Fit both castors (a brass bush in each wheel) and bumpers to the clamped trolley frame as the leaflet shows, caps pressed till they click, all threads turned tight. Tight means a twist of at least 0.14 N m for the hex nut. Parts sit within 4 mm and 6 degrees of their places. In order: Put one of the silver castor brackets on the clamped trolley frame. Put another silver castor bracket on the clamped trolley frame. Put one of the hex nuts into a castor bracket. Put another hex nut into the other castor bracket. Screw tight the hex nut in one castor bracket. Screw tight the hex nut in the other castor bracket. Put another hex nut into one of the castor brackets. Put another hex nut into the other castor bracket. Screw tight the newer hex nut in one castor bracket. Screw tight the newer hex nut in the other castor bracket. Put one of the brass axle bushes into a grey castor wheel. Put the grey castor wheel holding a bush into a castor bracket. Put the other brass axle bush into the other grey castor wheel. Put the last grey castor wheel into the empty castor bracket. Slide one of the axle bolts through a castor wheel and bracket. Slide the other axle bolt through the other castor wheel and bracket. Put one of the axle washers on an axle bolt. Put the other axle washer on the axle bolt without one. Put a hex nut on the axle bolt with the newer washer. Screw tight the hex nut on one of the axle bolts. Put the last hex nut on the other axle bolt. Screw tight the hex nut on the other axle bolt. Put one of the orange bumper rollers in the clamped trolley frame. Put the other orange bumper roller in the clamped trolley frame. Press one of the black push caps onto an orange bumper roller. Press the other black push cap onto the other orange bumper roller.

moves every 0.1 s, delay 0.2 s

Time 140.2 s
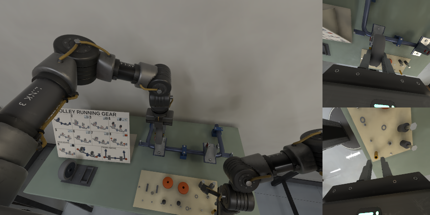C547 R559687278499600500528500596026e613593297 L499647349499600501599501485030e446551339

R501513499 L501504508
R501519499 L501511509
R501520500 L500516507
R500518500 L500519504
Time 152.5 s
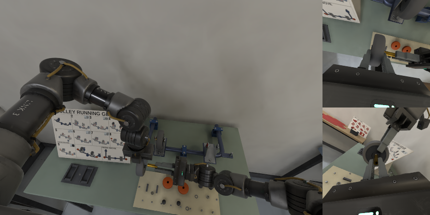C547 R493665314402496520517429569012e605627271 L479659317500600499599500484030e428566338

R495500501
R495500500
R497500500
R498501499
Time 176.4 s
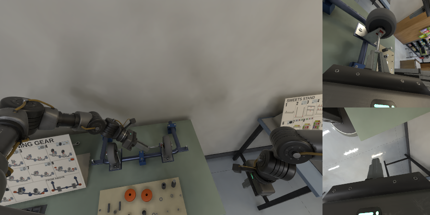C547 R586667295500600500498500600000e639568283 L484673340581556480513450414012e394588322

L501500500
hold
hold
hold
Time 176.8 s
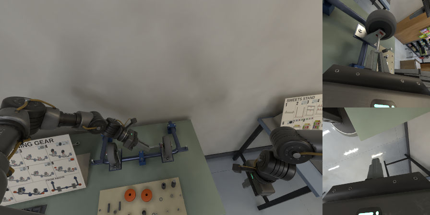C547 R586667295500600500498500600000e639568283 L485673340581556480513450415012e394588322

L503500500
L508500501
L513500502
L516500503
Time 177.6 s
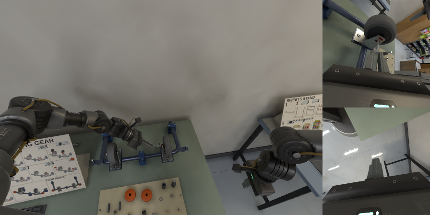C547 R586667295500600500498500600000e639568283 L492673341581556480513450414012e400590324

L509501502
L507501501
L505501501
L504501501
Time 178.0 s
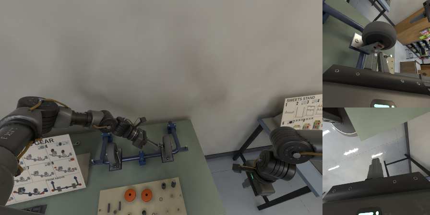C547 R586667295500600500498500600000e639568283 L497673342581555480513450414012e403591325

L503501500
L503500500
hold
L502499500
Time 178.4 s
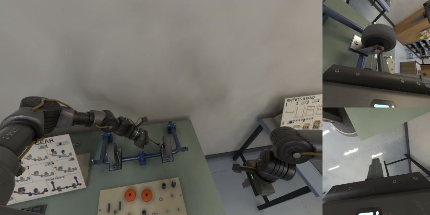C547 R586667295500600500498500600000e639568283 L498673342581555480513450414012e404591326

hold
L502498500
hold
L501498500
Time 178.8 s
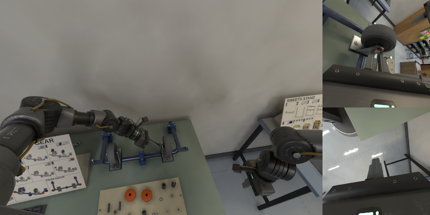C547 R586667295500600500498500600000e639568283 L499673342581556480513450415012e404591326

L502499500
hold
L502500500
hold
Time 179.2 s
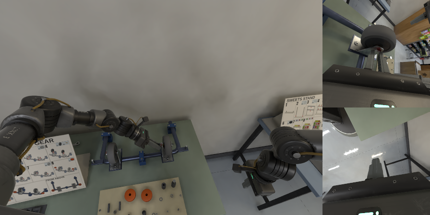C547 R586667295500600500498500600000e639568283 L499673342580556480513450415012e404591326

hold
hold
hold
hold
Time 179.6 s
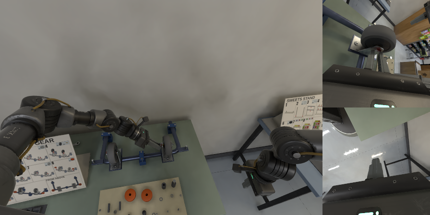C547 R587667295500600500498500600000e639568283 L499673342580556480513450415012e404591326

L502500500500500500510
L502500500500500500508
hold
hold
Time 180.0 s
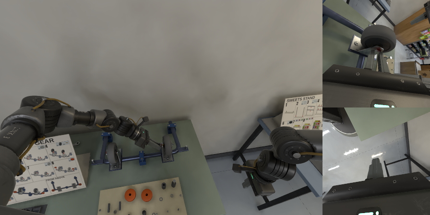C547 R587667295500600500498500600000e639568283 L499673342580556480513450415012e404590326

hold
L499501500
L496501500
L494501499
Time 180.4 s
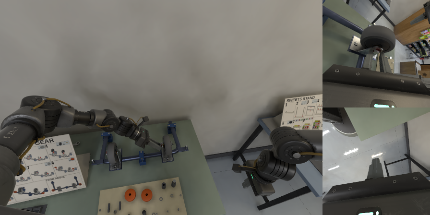C547 R586667295500600500498500600000e639568283 L499673342580556480513450414020e404590326

L493500498
hold
hold
L499500500500500500480
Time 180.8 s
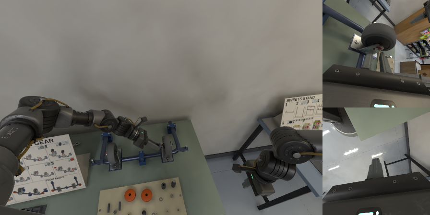C547 R586667295500600500498500600000e639568283 L497673342580556480513450415020e402590325

hold
L500500500
L500500500
hold
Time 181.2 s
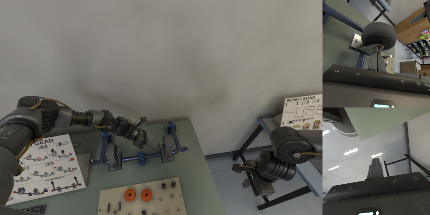C547 R586667295500600500498500600000e639568283 L497673342580556480513450415000e402590325

L501500500
L503500500
L504500501
L505500501
hold
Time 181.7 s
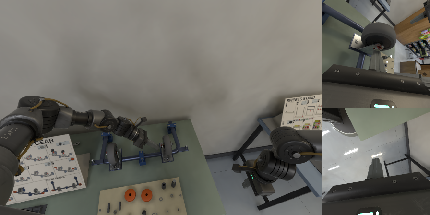C547 R586667295500600500498500600000e639568283 L497673342580556480513450415000e403590326

hold
hold
hold
hold
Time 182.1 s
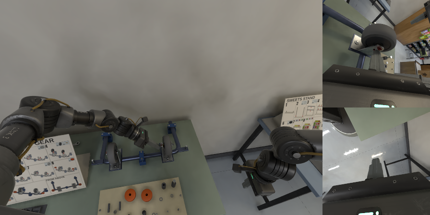C547 R587667295500600500498500600000e639568283 L498673342580556480513450415000e404591326

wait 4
L498496501
L493492502498499500500
L485484500489493503500
L482479496478485507500
L491481487469479511500
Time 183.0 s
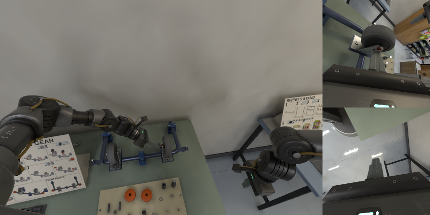C547 R586667295500600500498500600000e639568283 L496671342580556479514448416000e400589325

L503488479463475513526e491497497
L514495473461473514500
L518498472460471515500
L521500470461471515500
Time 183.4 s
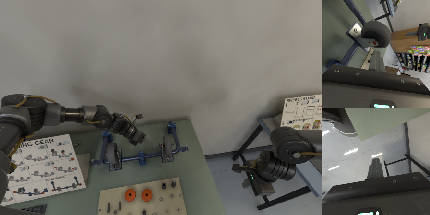C547 R587667295500600500498500600000e639568283 L495665337578558478544424453000e396587324

L521500469461471516500
L522502469462471516500
L523503469462469516500e515516499
L524506469462469516500e517518499
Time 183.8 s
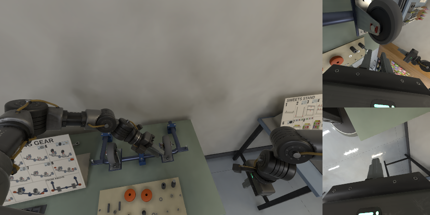C547 R586667295500600500498500600000e639568283 L502665325574563476567427516026e399592323

L524508469463468516500e519520498
L523514470464468516500e521524495
L521519471466469516500
L516525478474476512500
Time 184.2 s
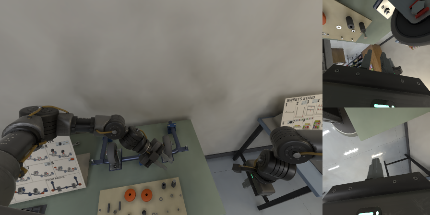C547 R586666295500600500498500600000e639568283 L511667313571566475559465573026e406600322

L510526486483485508500
L504518494492493504500
L501508498
hold
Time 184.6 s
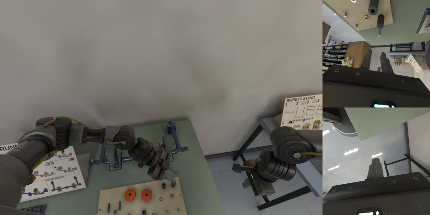C547 R586667295500600500498500600000e639568283 L517677306568568473537499593026e412609318

hold
L500499500
hold
hold
L500499501
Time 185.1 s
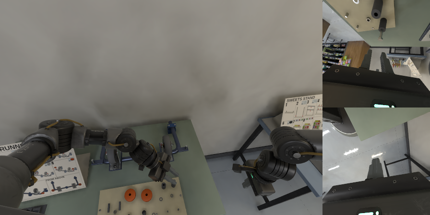C547 R586667295500600500498500600000e639568283 L517678305568568473536501593026e412609318

hold
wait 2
L500506500
L500513501500501500500
L500520501
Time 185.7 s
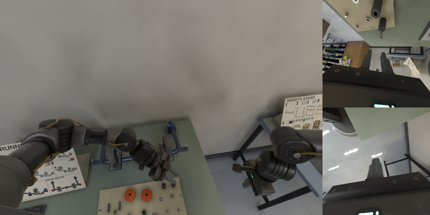C547 R586667295500600500498500600000e639568283 L517677305568568473536500593026e412609318

L500523501501501500500
L500520500
L500513500
hold
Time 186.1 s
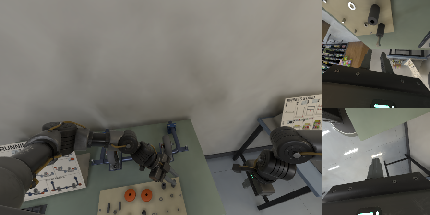C547 R586667295500600500498500600000e639568283 L517685306568568473538500593026e414612316

hold
L500500500
L500501500500500500474
hold
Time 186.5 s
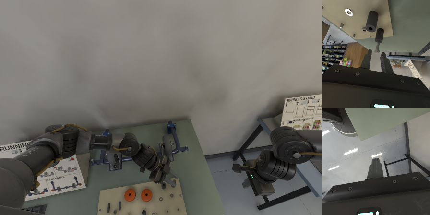C547 R586667295500600500498500600000e639568283 L517687306568568473538500593026e415613316

hold
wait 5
L499500500
hold
hold
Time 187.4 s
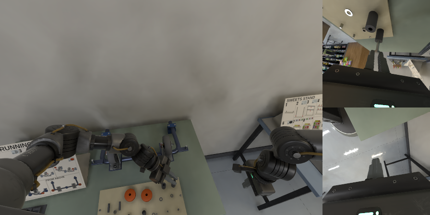C547 R586667295500600500498500600000e639568283 L517688306568568473538500593012e415613316

hold
L500493499
L500483499
L500465500e491483511
L500453500e490477514
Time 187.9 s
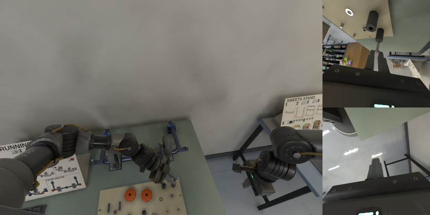C547 R586667295500600500498500600000e639568283 L517685306568568473538500593012e414612316

L500453500e491476514
L500464500
L500481500
L500493500
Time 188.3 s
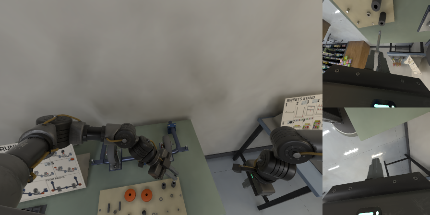C547 R586667295500600500498500600000e639568283 L517669306568569473538499593012e411604321

hold
hold
B500500503
B500500512
B500500526
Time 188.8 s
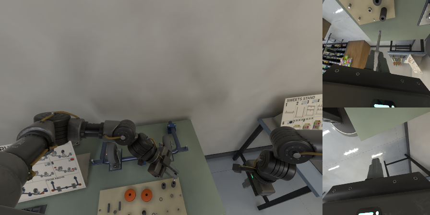C547 R586667295500600500498500600000e639568283 L517667306568568473538500593012e410603321

B500500540
R498500501 B500500552
L497500501 B500500562
R498499501 B500500570
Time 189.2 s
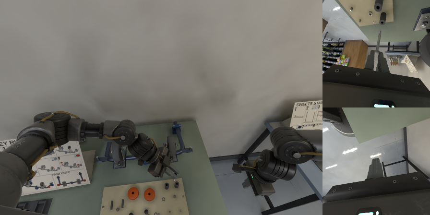C547 R586667295499600500498500600000e637568286 L517667306567569473538500593012e408603320

R499499500500499500500 L499499500500499500500 B500500576
L500499499 B500500578
B500500580
B500500577
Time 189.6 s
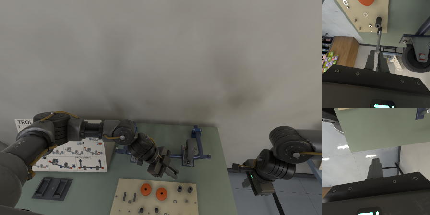C547 R586667295500600500497500600000e637568287 L517667306568569473537500593012e407603319

B500500573
B500500564
B500500555
B500500543
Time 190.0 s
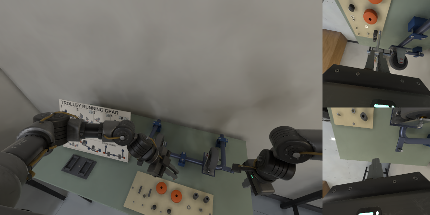C547 R586667295500600500497500600000e638568286 L517667306568568473537500593012e408603319

B500500531
R501500499 B500500517
L502500500
R502500499500501500500 L502500499500501500500
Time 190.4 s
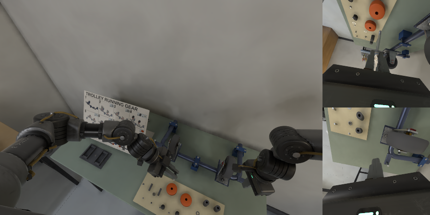C547 R586667295500600500497500600000e639568284 L517667306568568473537500593012e410603321

hold
hold
R499500500
hold
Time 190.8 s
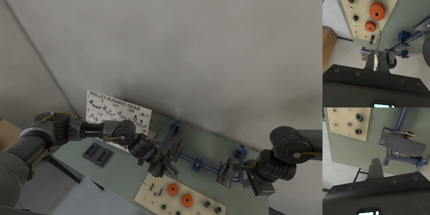C547 R586667295500600500498500600000e639568283 L517667306568568473538500593012e410603322

hold
hold
hold
R489504495498504500524 L494499511497495501500
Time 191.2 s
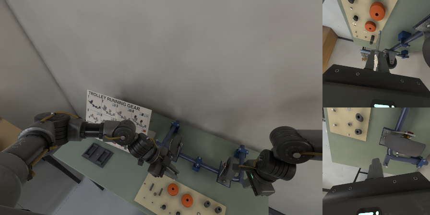C547 R586667295500600500498500600000e639568283 L517667306568568473538500593012e411603321

R477507491496510499500 L488497524493489501500
R462506485491521497500 L481492536485478502500
R455501482487532494500 L477487541478469502500
R452500479484538491500e445509544 L476485542474463501500
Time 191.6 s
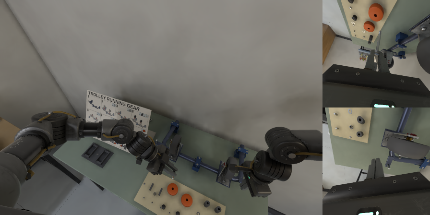C547 R581669293500600497507503600015e631571291 L514666312569568475529506596012e405602321

R456501479484540489500e444502540 L478485540472463500500
R460506480485540487500e445507532 L481488536471463499500
R462513481485539484500e449518523 L482489536470464497500
R463523482485538482500e451532514 L483493534469464495500
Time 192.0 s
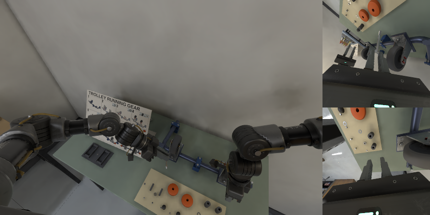C547 R564669285505597475555518581024e611574306 L506660327577562487482540590012e395602315

R464532484486536481500e453539506 L482496534469466494500
R469541485488533481500e456544499 L482500533468466493500
R475546488490527483500 L483502532468468491500
R484544492494517488500 L485506531467468489500
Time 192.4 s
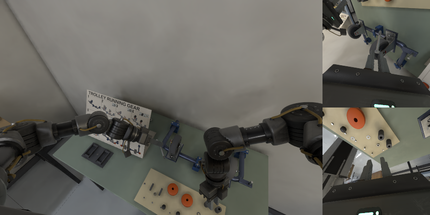C547 R549679278509588453591512540024e592589309 L499658341584555502451573548012e388604308

R492535496497508494500 L487510530467469488500
R498520498500503498500 L490517527466470486500
L493522523468473485500e509523484
R500501500 L500526514475480488500e513522488
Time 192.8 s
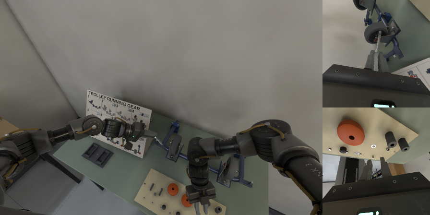C547 R543695275511582443598500519024e582600306 L493661353587546516455589489012e387611302

L506525506485487493500e515519492
L507517501493494497500
L503507500
hold
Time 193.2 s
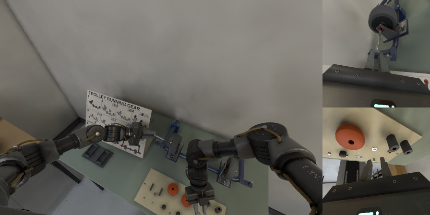C547 R543695275511582444598500519024e582600306 L493670358589539525475585454012e392619298

hold
hold
R502508499500488500500 L506501500
R503515499500478500500 L512502500
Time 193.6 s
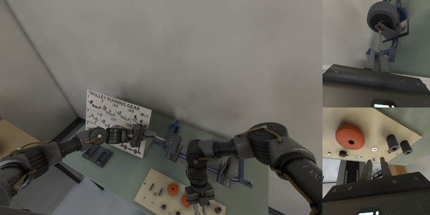C547 R543695275511582444598500519024e582600306 L493671358588539525476585453012e392619298

R501519499500478500500 L513502499501499500500
R500517500500487500500 L508501498
R501513499500494500500 L505500497
R501509499 L504499498
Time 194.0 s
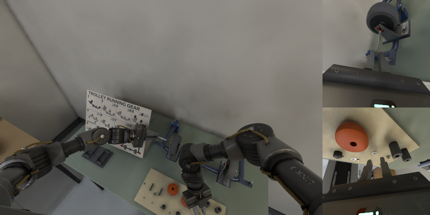C547 R544701275523582448591500541024e571603306 L497672358588539526476585453012e395620298

L504499499
R500502500500500500489 L504500499
L503500499
L502500498
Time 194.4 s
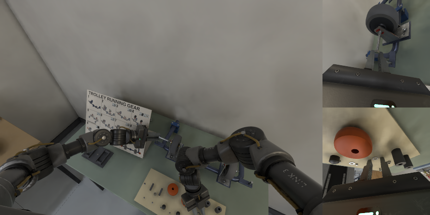C547 R544704275525582448590500544024e569605305 L498672358588539526476585453012e396621298

hold
hold
hold
hold
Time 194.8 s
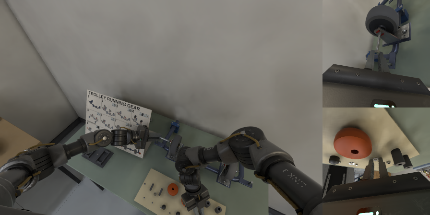C547 R544704275525582448590500544014e569605305 L499672357588539526476585453012e396621298

hold
R499501499500500500506 L504500498
L509499495499501500500
R499499499 L512499494498501501500
R500496499 L511500494496500502500
R501496499 L510500494491500504500
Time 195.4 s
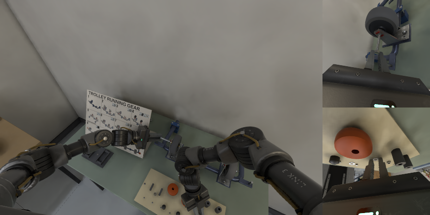C547 R544704275525582448590500544020e569605305 L501672356588540526476585453012e397622298

R502498498 L509500494485500507500
R501502498 L509500495480500510500
R501504498 L508500495478500511500e520491522
R500504500 L508500496479500510500e525495519
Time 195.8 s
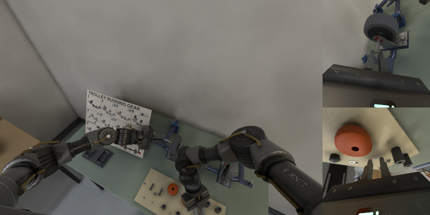C547 R544703274525582448590500544020e570604305 L505672354585549519470575441012e401620303

R500502500500500500492 L507500496481500509500e527500514
L507501496488500506500e522503507
L506501496e514506500
L505500497e508506496
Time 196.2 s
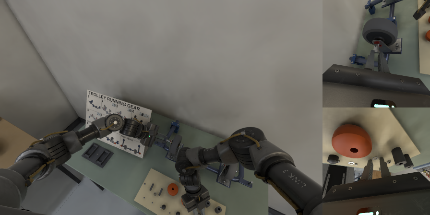C547 R544704274525582448590500544020e569605305 L508672352577563504462552424012e410619309

L505500497e506507496
L506500496e507507496
L505500497e506506496
L504500498e506505496
